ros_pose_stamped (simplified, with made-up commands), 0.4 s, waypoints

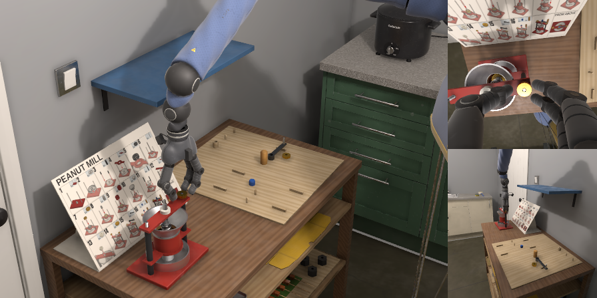R 859 -146 1012, 0 0 -100, -70 -71 0, 35, tips 0 -30 177, 15 28 178, -15 28 178. Base. Camera 714 1522 2129, 1 -86 -51, -100 0 -1
pose: {position: {x: 0.8593, y: -0.1457, z: 1.0124}, orientation: {x: 0.926, y: -0.378, z: 0.000, w: 0.001}}
gripper: {position: 0.0351}
thumb: {thumb_x: 0.0000, thumb_y: -0.0299, thumb_z: 0.1769}
index: {index_x: 0.0152, index_y: 0.0277, index_z: 0.1781}
middle: {middle_x: -0.0152, middle_y: 0.0278, middle_z: 0.1781}
base: {forward: 0.0000, left: 0.0000, turn_left: 0.000}

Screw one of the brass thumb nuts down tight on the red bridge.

pose: {position: {x: 0.8568, y: -0.1455, z: 1.0123}, orientation: {x: 0.999, y: 0.036, z: 0.002, w: -0.001}}
gripper: {position: 0.0348}
thumb: {thumb_x: 0.0000, thumb_y: -0.0298, thumb_z: 0.1770}
index: {index_x: 0.0152, index_y: 0.0276, index_z: 0.1780}
middle: {middle_x: -0.0152, middle_y: 0.0274, middle_z: 0.1780}
